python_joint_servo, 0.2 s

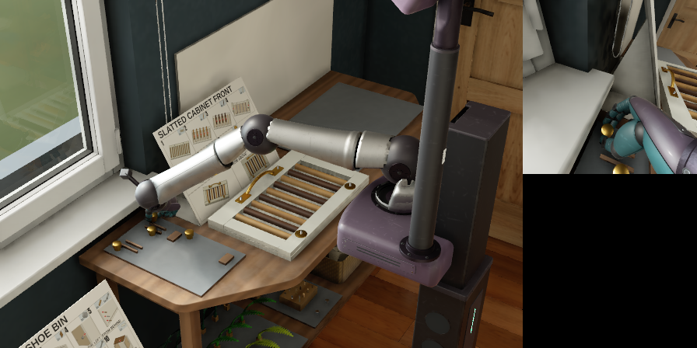R joints -14 90 21 37 105 -66 -27, 762 113 28, 44 0 -90, 1 -100 1, 18, tips 16 30 124, 24 63 125, 6 64 125, -10 40 63, -21 40 58. Torso joints 745. Base. Camera -540 1453 1382, 47 -69 -55, -83 -56 -1
arm.servo_j([-0.248, 1.566, 0.360, 0.638, 1.827, -1.145, -0.471])
arm.gripper.move(0.018)
arm.move_thumb(0.016, 0.030, 0.124)
arm.move_index(0.024, 0.063, 0.125)
arm.move_middle(0.006, 0.064, 0.125)
arm.move_ring(-0.010, 0.040, 0.063)
arm.move_little(-0.021, 0.040, 0.058)
torso.move(0.745)
base.move(0.000, 0.000, 0.000)

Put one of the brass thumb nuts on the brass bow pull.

arm.servo_j([-0.245, 1.549, 0.359, 0.664, 1.826, -1.145, -0.461])
arm.gripper.move(0.003)
arm.move_thumb(0.016, 0.045, 0.120)
arm.move_index(0.023, 0.055, 0.123)
arm.move_middle(0.006, 0.056, 0.122)
arm.move_ring(-0.010, 0.040, 0.061)
arm.move_little(-0.020, 0.040, 0.056)
